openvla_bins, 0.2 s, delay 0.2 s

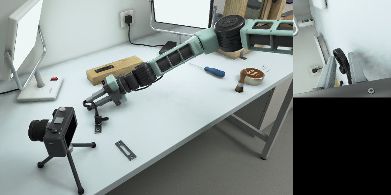R -205 20 911, -88 48 4, 38 64 67, 24. Camera 598, -1 -80 -60

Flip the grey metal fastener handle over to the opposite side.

128 128 128 127 129 129 56
